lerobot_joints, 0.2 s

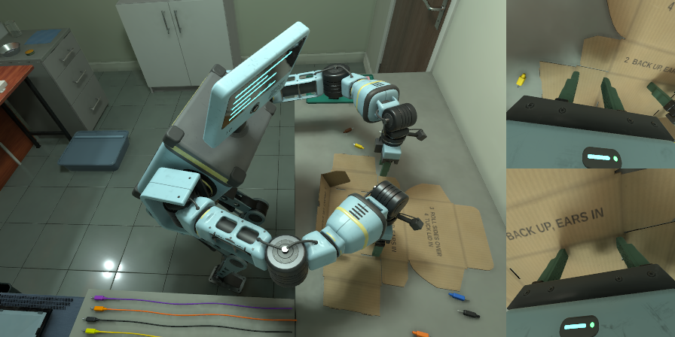R joints 131 20 -91 74 -87 90 47, 623 -106 15, 4 0 -100, 12 -99 0, 90. L joints 134 24 -84 75 -84 97 60, 612 128 76, 0 -6 -100, 13 -99 6, 42. Torso joints 248. Base. Camera 503 -645 927, -28 59 -76, 94 33 -9
{"right_j1.pos": 131.4, "right_j2.pos": 20.2, "right_j3.pos": -91.1, "right_j4.pos": 74.2, "right_j5.pos": -87.3, "right_j6.pos": 90.3, "right_j7.pos": 47.4, "right_grip.pos": 82, "left_j1.pos": 133.8, "left_j2.pos": 24.0, "left_j3.pos": -84.2, "left_j4.pos": 75.5, "left_j5.pos": -83.9, "left_j6.pos": 97.4, "left_j7.pos": 59.8, "left_grip.pos": 38, "t1.pos": 247.6, "forward.pos": 0.0, "left.pos": 0.0, "turn_left.pos": 0.0}

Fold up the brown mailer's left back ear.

{"right_j1.pos": 130.3, "right_j2.pos": 20.3, "right_j3.pos": -91.5, "right_j4.pos": 74.3, "right_j5.pos": -87.7, "right_j6.pos": 89.3, "right_j7.pos": 47.0, "right_grip.pos": 82, "left_j1.pos": 130.8, "left_j2.pos": 23.7, "left_j3.pos": -84.5, "left_j4.pos": 68.7, "left_j5.pos": -86.0, "left_j6.pos": 93.5, "left_j7.pos": 52.9, "left_grip.pos": 38, "t1.pos": 247.2, "forward.pos": -0.1, "left.pos": 0.0, "turn_left.pos": 0.0}
